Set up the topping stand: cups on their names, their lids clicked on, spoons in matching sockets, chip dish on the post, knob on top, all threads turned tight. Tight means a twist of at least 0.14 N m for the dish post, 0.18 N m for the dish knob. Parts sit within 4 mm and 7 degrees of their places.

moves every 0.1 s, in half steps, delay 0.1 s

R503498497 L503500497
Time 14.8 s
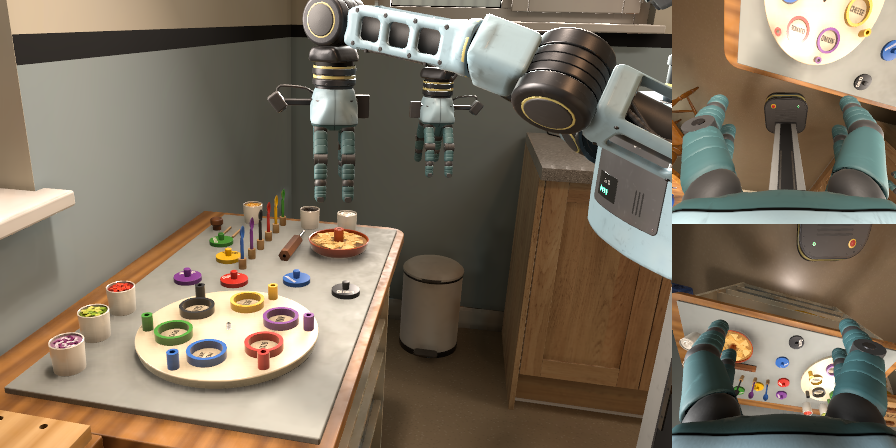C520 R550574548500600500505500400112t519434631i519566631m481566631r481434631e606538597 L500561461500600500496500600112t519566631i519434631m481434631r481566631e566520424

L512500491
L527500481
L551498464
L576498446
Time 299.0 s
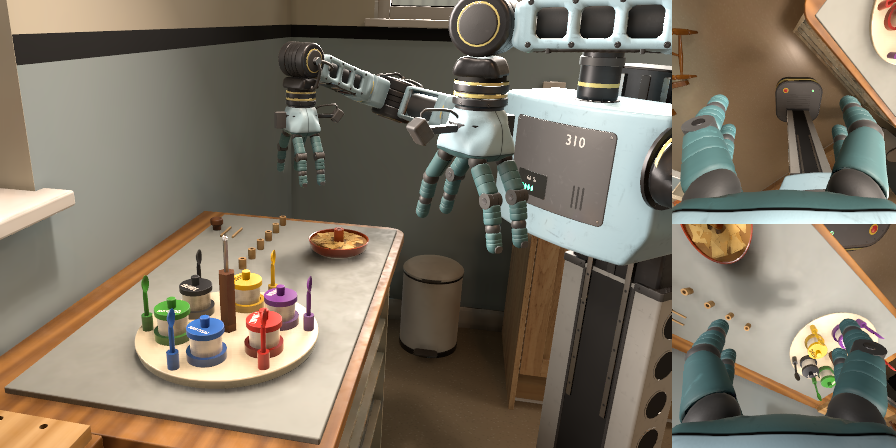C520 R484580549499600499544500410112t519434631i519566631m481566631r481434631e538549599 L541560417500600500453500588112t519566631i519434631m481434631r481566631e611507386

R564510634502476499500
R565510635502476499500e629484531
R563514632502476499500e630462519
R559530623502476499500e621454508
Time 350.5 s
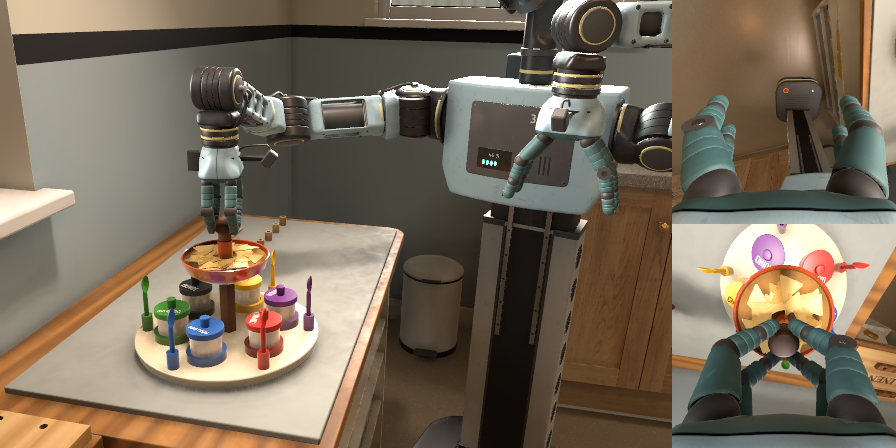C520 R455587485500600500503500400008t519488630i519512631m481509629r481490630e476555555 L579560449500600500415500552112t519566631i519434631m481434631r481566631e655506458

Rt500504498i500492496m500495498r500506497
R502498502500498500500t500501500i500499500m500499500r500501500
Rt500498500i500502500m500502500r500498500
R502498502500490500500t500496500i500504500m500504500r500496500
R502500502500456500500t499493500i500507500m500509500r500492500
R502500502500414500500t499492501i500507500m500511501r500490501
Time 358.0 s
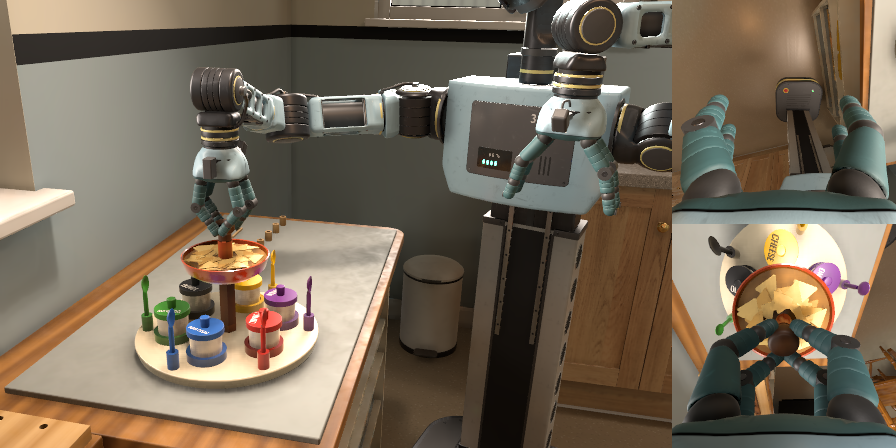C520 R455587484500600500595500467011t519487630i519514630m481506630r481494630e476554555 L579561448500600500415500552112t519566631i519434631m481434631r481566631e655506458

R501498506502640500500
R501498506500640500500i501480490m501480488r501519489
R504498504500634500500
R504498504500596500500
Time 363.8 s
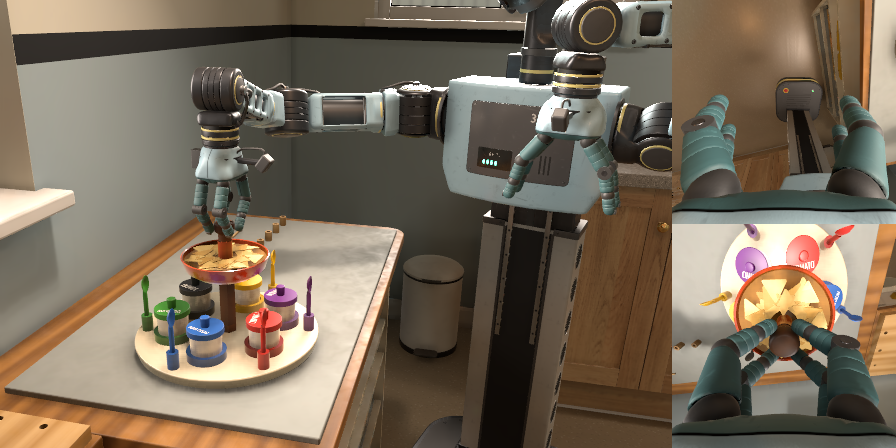C520 R455587485500600500464500407015t519485631i519516631m481514632r481487632e476551556 L579560449500600500415500552112t519566631i519434631m481434631r481566631e655506458

R502500502500590500500t500510497i500486495m500488495r500512495e500496498
R502500500500624500500t500513496i500482493m500484492r500517493
R502498500500640500500t499512495i500482492r500516492
R502498500500646500500t499512494i500481491m500485492r500517491
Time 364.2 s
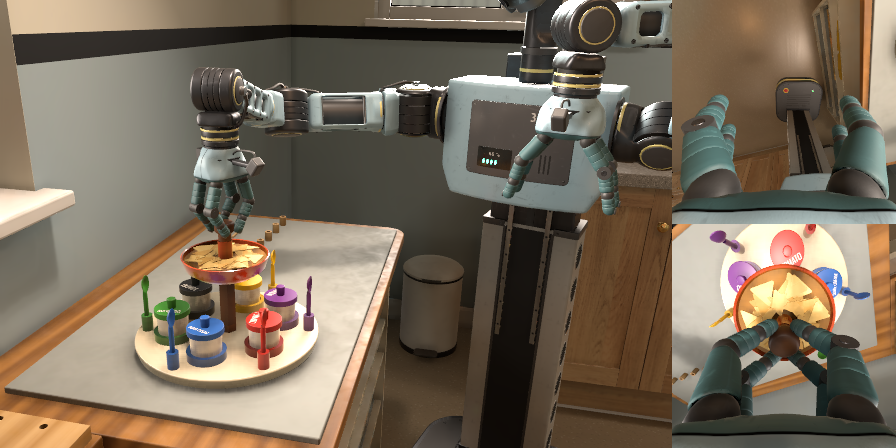C520 R455587485500600500432500427011t519487631i519514631m481510630r481490631e476551556 L579560449500600500415500552112t519566631i519434631m481434631r481566631e655506458

R502498500500648500500t499513494i500479490m500483491r500519490
R502498500500648502500t499513494m500482491r500519490
R502498502500648502500i500479490
R502498500500648502500
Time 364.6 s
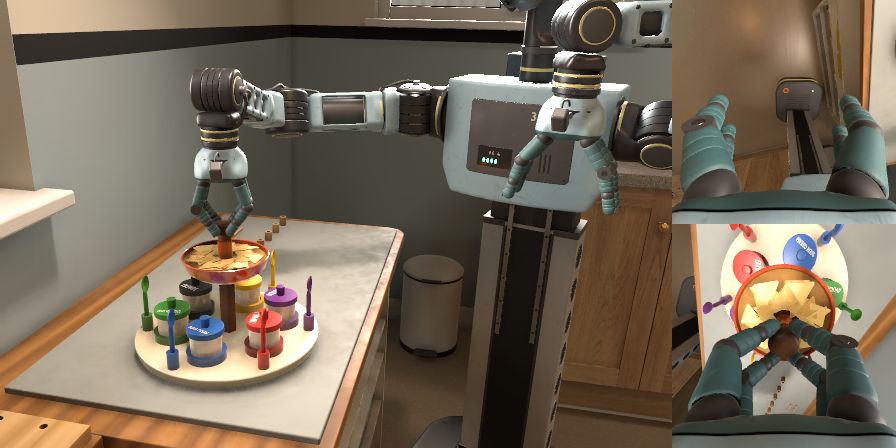C520 R455587485500600500400500500008t520489630i519512630m481509630r481491630e476552556 L579560449500600500415500552112t519566631i519434631m481434631r481566631e655506458

R500498500500648500500
R500498500500648500500
R500498500500648500500
R500498502500648502500
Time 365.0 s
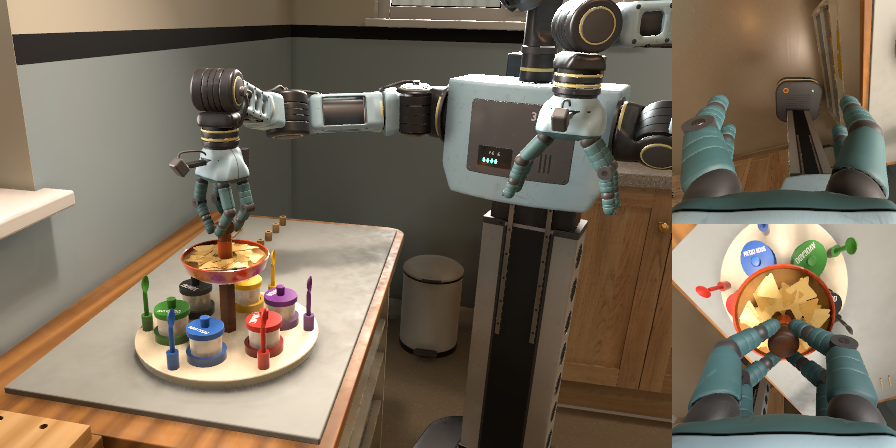C520 R455587485500600500433500574008t520489630i519512630m481509630r481491630e476552556 L579560449500600500415500552112t519566631i519434631m481434631r481566631e655506458

R500498502500648502500
R500498502500648502500
R500498502500648500500
R500498502500648500500e500498498
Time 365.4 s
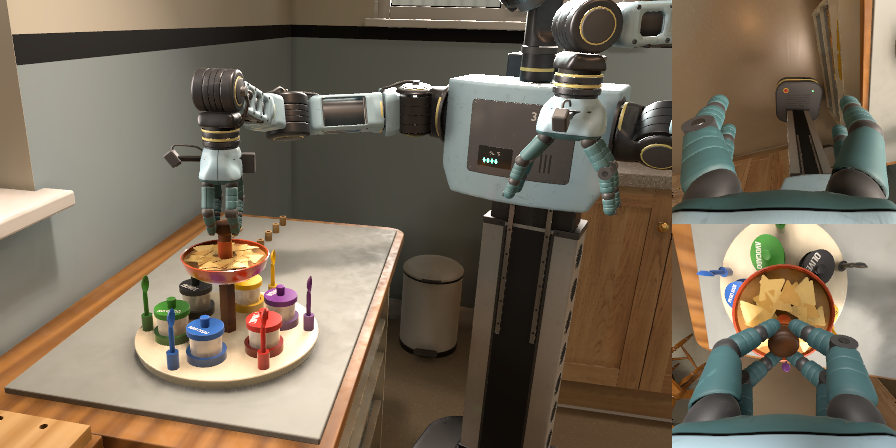C520 R456587485500600500509500600008t520489630i519512630m481509630r481491630e476553556 L579560449500600500415500552112t519566631i519434631m481434631r481566631e655506458

R500496502500648500500
R500496502500648500500
R500496502500648500500
R500496504500648500500
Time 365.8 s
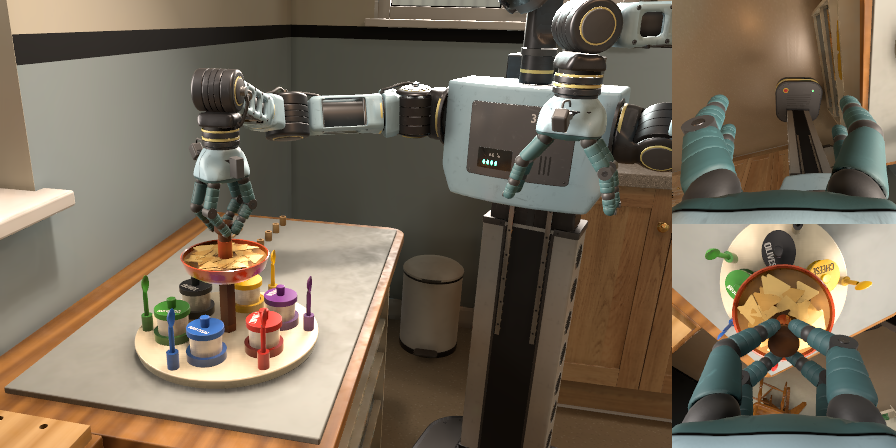C520 R455587485500600500580500560008t520489630i519512630m481509630r481491630e476553556 L579560449500600500415500552112t519566631i519434631m481434631r481566631e655506458

R500496504500648500500
R500496504500648500500
R500496504500648500500
R502496504500648500500
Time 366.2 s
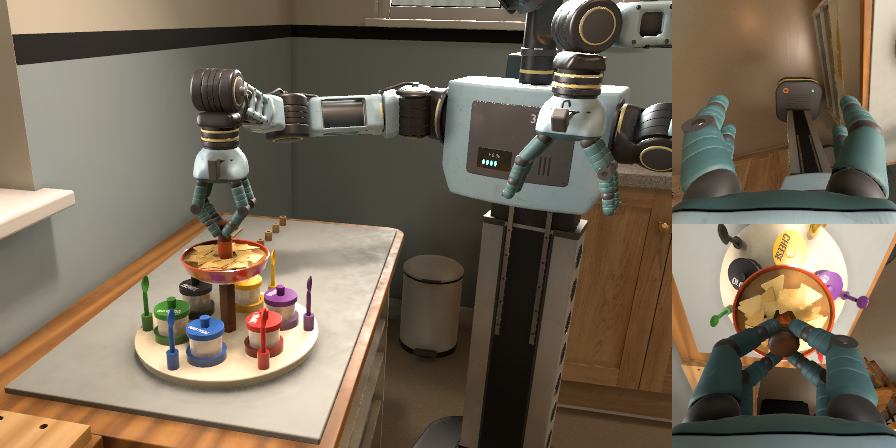C520 R455587484500600500598500482007t520489630i519512630m481509630r481492630e476554556 L579560449500600500415500552112t519566631i519434631m481434631r481566631e655506458

R502496504500642500500
R502496504500604500500
R502496502500560500500
Rt499513494m500482490r500515491
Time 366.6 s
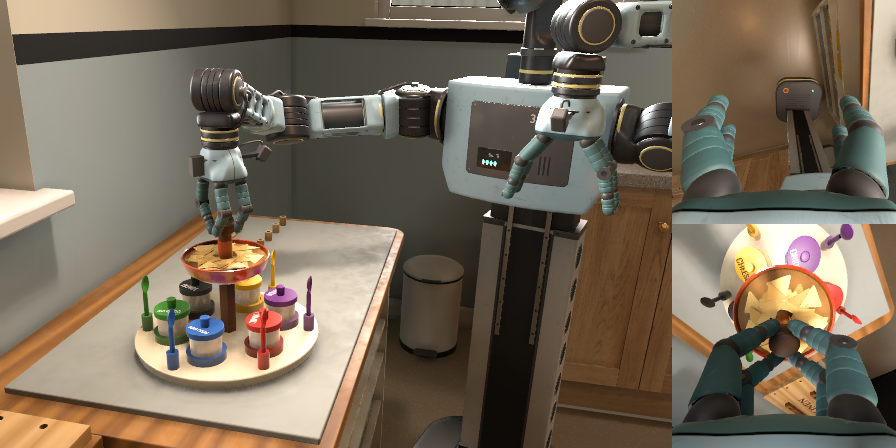C520 R455587485500600500559500419006t519489630i519511630m481509630r481494629e476555555 L579560449500600500415500552112t519566631i519434631m481434631r481566631e655506458

hold
Ri500480490r500517490
hold
Rt499507498i500486494m500488495r500511495
R502496504500502500500t499483506i500512505m500514506r500484506
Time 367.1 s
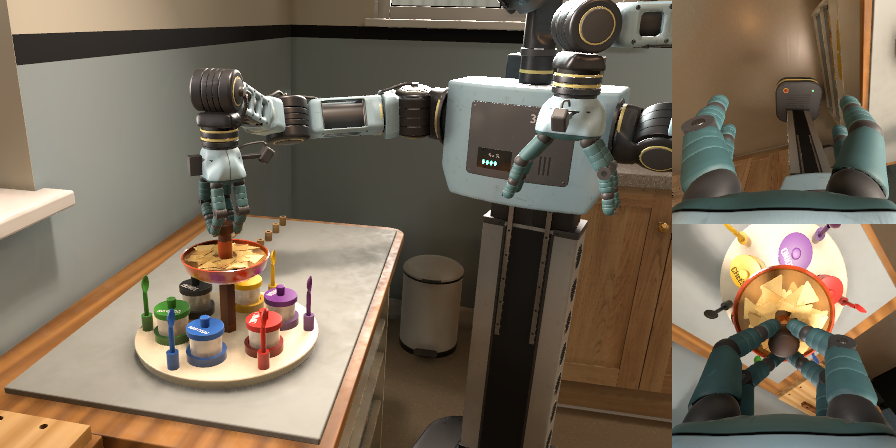C520 R455587485500600500551500414005t520489630i519511630m481509629r481494629e476555555 L579560449500600500415500552112t519566631i519434631m481434631r481566631e655506458

R502496504500500500500t499458505i500544504m500545505r500452505
Rt499450501i500554500m500556501r500441501
Rt499458495i500549495m500549496r500446495
Rt500478495i500527494m500527494r500471494
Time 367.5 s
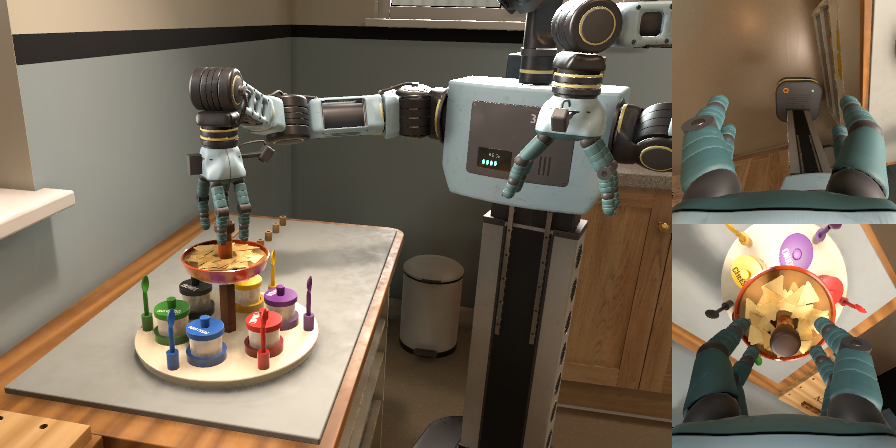C520 R455587485500600500551500414085t519448635i519549635m481549636r481452636e476555555 L579560449500600500415500552112t519566631i519434631m481434631r481566631e655506458

R504490500i500510497m500511497r500489497
R504472500t500498500
R504444500e501462490 Le498498500
R504412500e505436488
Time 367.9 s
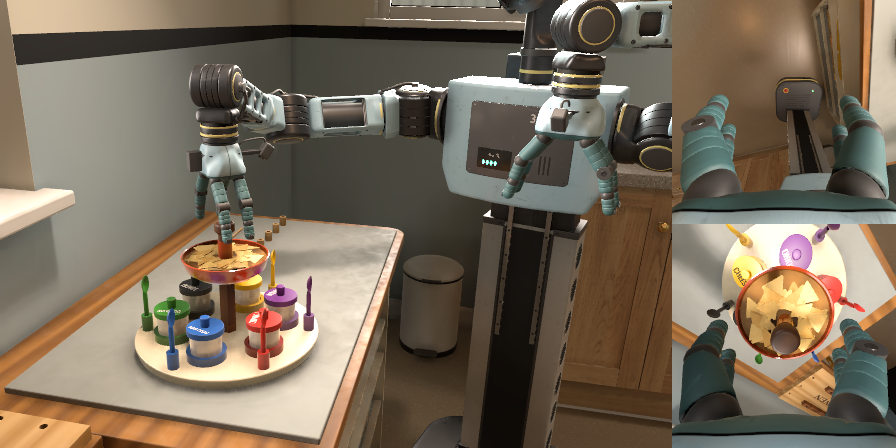C520 R455585485500600500551500414112t519434631i519566631m481566631r481434631e476554555 L579560449500600500415500552112t519566631i519434631m481434631r481566631e655506458

R502392500e508418481
R502386502e512418477
R502398502e516426482
R502420502e516438486
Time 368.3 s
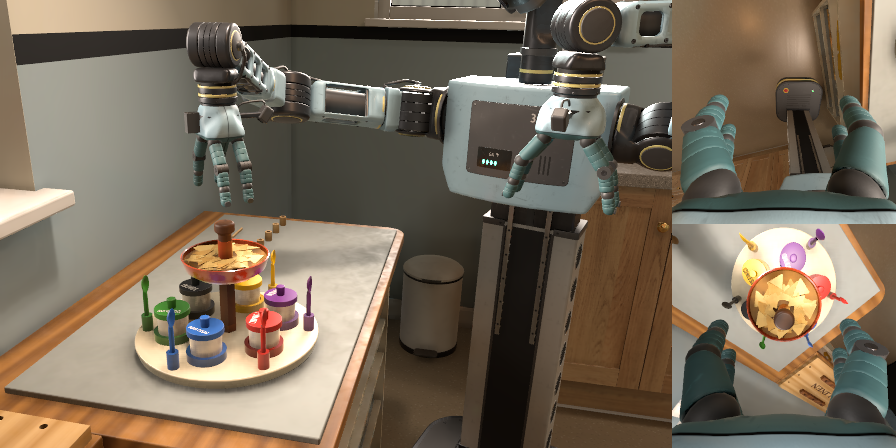C520 R455568485501600500551500414112t519434631i519566631m481566631r481434631e477543553 L579560449500600500415500552112t519566631i519434631m481434631r481566631e655506458

R504444502e513456491
hold
R502486502
hold
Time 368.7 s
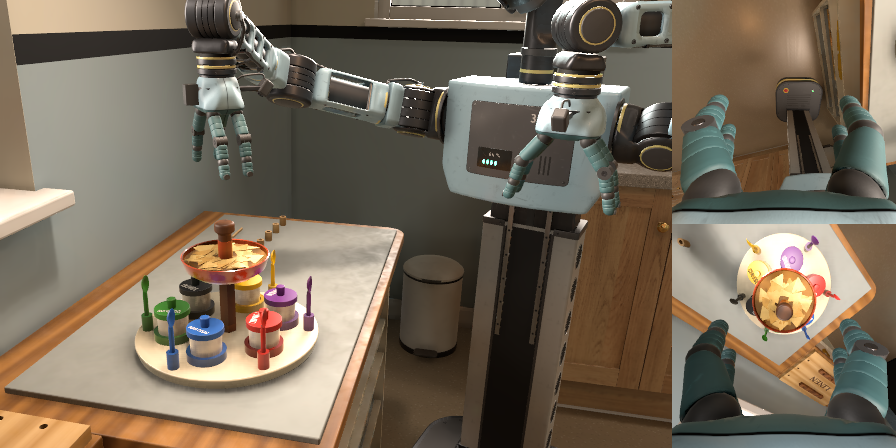C520 R455560485500600500551500414112t519434631i519566631m481566631r481434631e479535552 L579560449500600500415500552112t519566631i519434631m481434631r481566631e655506458

hold
hold
hold
hold
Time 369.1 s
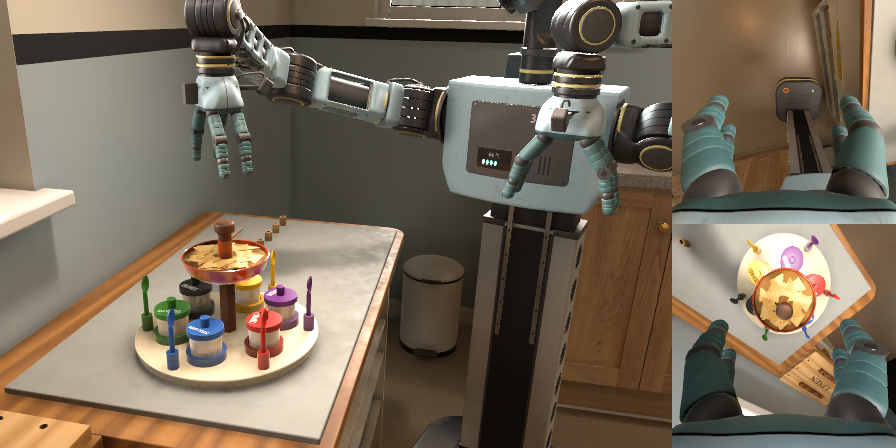C520 R455560485500600500551500414112t519434631i519566631m481566631r481434631e479534551 L579560449500600500415500552112t519566631i519434631m481434631r481566631e655506458

hold
hold
hold
hold
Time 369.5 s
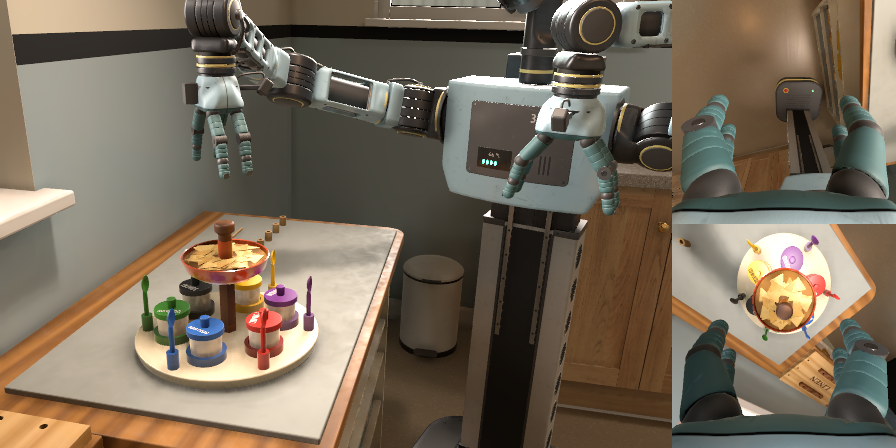C520 R455560485500600500551500414112t519434631i519566631m481566631r481434631e479534551 L579560449500600500415500552112t519566631i519434631m481434631r481566631e655506458

done
